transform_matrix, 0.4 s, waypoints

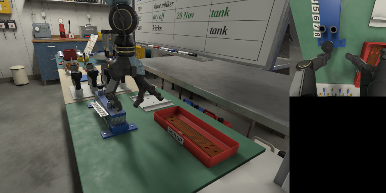R 659 -153 119, 0 0 -100, 99 -15 0, 44, tips 0 -33 175, 30 124 157, 0 35 178, -30 125 157. Base. Camera 386 -613 380, 56 73 -40, 80 -60 1
matrix: 0.146 0.989 0.002 0.659 0.989 -0.146 0.005 -0.153 0.005 0.001 -1.000 0.119; gripper: 0.044; thumb: 0.000 -0.033 0.175; index: 0.030 0.124 0.157; middle: 0.000 0.035 0.178; ring: -0.030 0.125 0.157
base: 0.000 0.000 0.000

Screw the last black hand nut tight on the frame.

matrix: 0.145 0.989 0.002 0.632 0.989 -0.145 0.004 -0.120 0.004 0.002 -1.000 0.121; gripper: 0.050; thumb: 0.000 -0.038 0.176; middle: 0.000 0.035 0.179
